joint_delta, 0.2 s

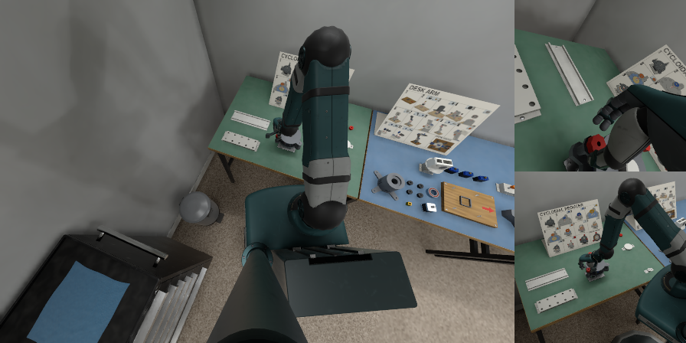R joints -2 49 125 -30 -1, 526 26 124, 0 0 -100, 100 4 0, 37, tips 2 17 124, 21 69 125, 4 69 125. Torso joints 801. Base. Camera -5 165 927, 36 -2 -93, -7 -100 0

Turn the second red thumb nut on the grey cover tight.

R497494523478443492t516509501i500500500m500500500 B500500501
